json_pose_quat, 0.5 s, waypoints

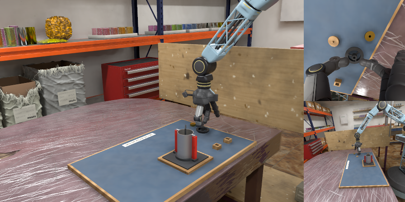R 786 -72 54, -1 1 -100, 17 -99 -1, 26, tips 0 -26 158, 30 122 160, 0 24 160, -30 124 157. Base. Camera 200 962 523, 63 -72 -29, -76 -65 -3
{"arm": {"position": [0.786, -0.072, 0.054], "rotation": [0.006, -0.996, -0.086, 0.003], "gripper": 0.026, "thumb": [0.000, -0.026, 0.158], "index": [0.030, 0.122, 0.160], "middle": [0.000, 0.024, 0.160], "ring": [-0.030, 0.124, 0.157]}, "base": [0.000, 0.000, 0.000]}

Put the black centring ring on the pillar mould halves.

{"arm": {"position": [0.786, -0.072, 0.033], "rotation": [0.005, -0.996, -0.084, -0.004], "gripper": 0.000, "thumb": [0.000, -0.019, 0.158], "index": [0.030, 0.124, 0.157], "middle": [0.000, 0.014, 0.160], "ring": [-0.030, 0.125, 0.157]}}
